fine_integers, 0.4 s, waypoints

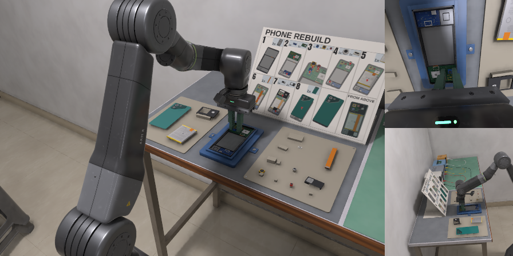R 617 -12 25, 0 -1 -100, 0 100 -1, 16. Base. Camera -126 -405 602, 65 50 -57, 58 -81 -6
61689,-1195,2544,-34,31386,-82,1556,0,0,0

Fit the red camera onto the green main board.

61656,-1031,2755,-45,31383,-42,1071,-7,2,7
